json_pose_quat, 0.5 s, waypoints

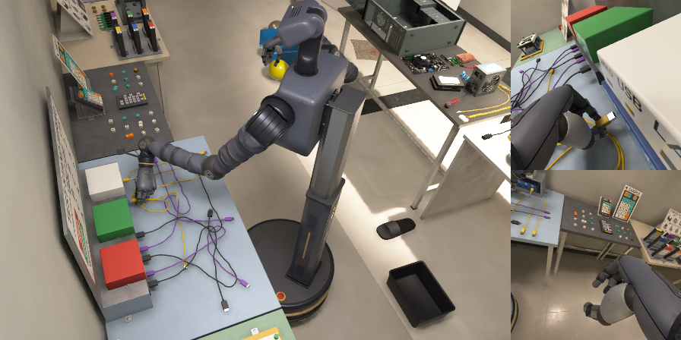R 367 -397 294, -9 18 -98, 90 43 0, 16, tips 15 25 125, 15 69 126, 7 43 74, -10 40 66, -22 39 60. L 524 399 41, 17 31 -94, 74 -66 -9, 1, tips 16 -36 124, 16 -59 126, 7 -45 63, -10 -43 55, -22 -42 51. Base. Camera -358 1142 1423, 30 -60 -74, -87 -49 5
{"right": {"position": [0.367, -0.397, 0.294], "rotation": [0.084, -0.531, -0.842, -0.052], "gripper": 0.016, "thumb": [0.015, 0.025, 0.125], "index": [0.015, 0.069, 0.126], "middle": [0.007, 0.043, 0.074], "ring": [-0.010, 0.040, 0.066], "little": [-0.022, 0.039, 0.060]}, "left": {"position": [0.524, 0.399, 0.041], "rotation": [0.110, -0.901, -0.395, -0.140], "gripper": 0.001, "thumb": [0.016, -0.036, 0.124], "index": [0.016, -0.059, 0.126], "middle": [0.007, -0.045, 0.063], "ring": [-0.010, -0.043, 0.055], "little": [-0.022, -0.042, 0.051]}, "base": [0.000, 0.000, 0.000]}

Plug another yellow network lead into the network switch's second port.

{"right": {"position": [0.367, -0.398, 0.295], "rotation": [0.085, -0.533, -0.840, -0.052], "gripper": 0.015, "thumb": [0.014, 0.026, 0.124], "ring": [-0.010, 0.040, 0.065], "little": [-0.021, 0.039, 0.059]}, "left": {"position": [0.524, 0.402, 0.040], "rotation": [0.110, -0.901, -0.396, -0.140], "gripper": 0.000, "thumb": [0.018, -0.059, 0.115], "index": [0.020, -0.034, 0.115], "middle": [0.007, -0.045, 0.064], "ring": [-0.010, -0.044, 0.055], "little": [-0.021, -0.041, 0.052]}}
